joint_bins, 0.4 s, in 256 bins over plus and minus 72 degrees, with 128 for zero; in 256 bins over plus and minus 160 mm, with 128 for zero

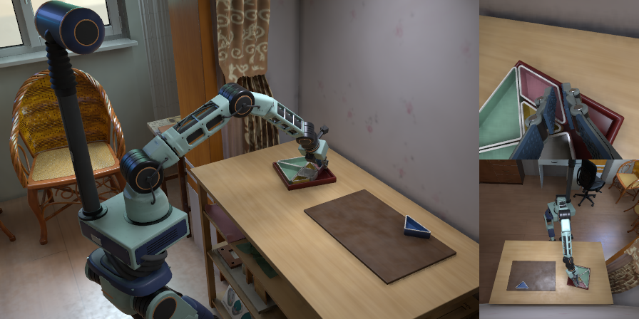R joints 19 61 5 70 -131 -19 -70, 800 -144 46, 64 12 -76, 18 -98 -1, 13. Torso joints 338. Base. Camera -702 -1068 1009, 65 60 -47, 66 -75 -5

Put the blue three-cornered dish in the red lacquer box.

125 116 120 137 130 128 137 48 128 128 128 128
